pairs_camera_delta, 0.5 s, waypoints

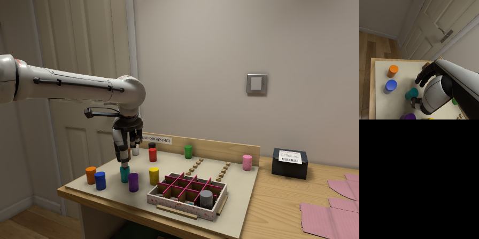R -203 148 791, 3 98 22, -34 -20 92, 45, tips 21 33 176, 33 100 178, 9 99 178, -14 57 93, -30 55 85. Base. Camera 410, -2 -98 -22

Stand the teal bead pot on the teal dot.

position x=+1 y=+22 z=+4 grip=-15 thumb thumb_x=+0 thumb_y=+6 thumb_z=+0 index index_x=+0 index_y=-8 index_z=+0 middle middle_x=+0 middle_y=-10 middle_z=+0 ring ring_x=+0 ring_y=+0 ring_z=+0 little little_x=+1 little_y=+0 little_z=-1 | base forward=+0 left=+0 turn_left=+0.0
